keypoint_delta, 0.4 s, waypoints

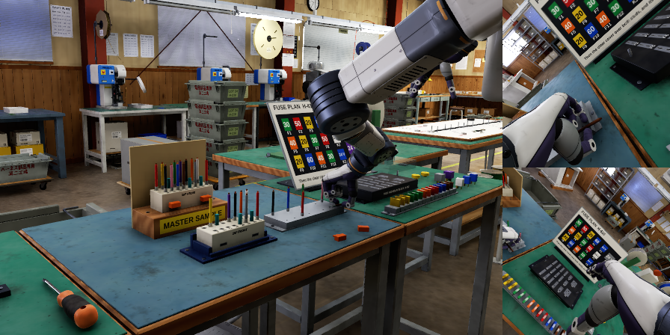R 547 51 1380, 0 100 0, -80 0 59, 96, tips 15 -12 123, 21 106 124, 4 106 125, -13 107 122, -28 104 102. L 248 355 1204, -4 100 5, 63 6 -77, 5, tips 18 -31 106, 18 -58 108, 7 -45 63, -10 -43 56, -22 -42 52. Base. Camera 372, 0 20 98, 100 -2 0

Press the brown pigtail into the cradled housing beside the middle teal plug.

L503500502502500497496500504t500500500i500496500m499501510r500502507l501502506 B500500500
